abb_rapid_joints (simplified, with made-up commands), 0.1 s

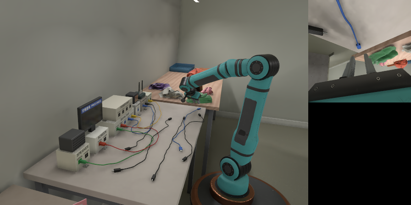R joints 18 -10 126 -50 65 103, 475 -293 73, -9 -70 -71, 99 -13 1, 27. Camera -219 1263 602, 54 -78 -31, -81 -58 4
MoveAbsJ [17.6,-10.1,126.1,-49.8,64.5,102.8], v10, fine, tool0;
g_MoveTo 26.8;

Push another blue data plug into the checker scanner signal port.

MoveAbsJ [20.4,-8.1,128.2,-52.4,60.2,104.8], v200, fine, tool0;
